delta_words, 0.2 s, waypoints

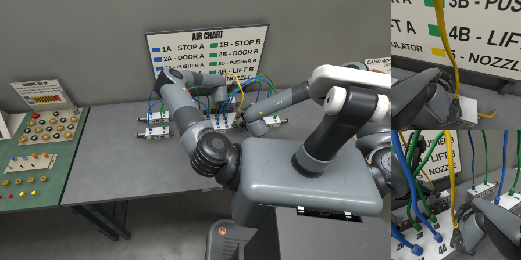R 178 808 717, -60 72 34, 60 13 79, 1, tips 16 33 107, 25 57 109, 6 45 63, -14 43 57. L 152 805 900, 55 78 30, 58 -10 -81, 1, tips 17 -33 108, 25 -57 109, 6 -45 63, -14 -43 56. Base. Camera 854, -2 77 64, 100 3 0

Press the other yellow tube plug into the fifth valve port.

R down 3 tipaway 0 close 1t501505497i499495497m500500500r500500500 L left 1 down 3 tipnear 1 close 1t501495498i500506497m500500500r500500500 B500500500
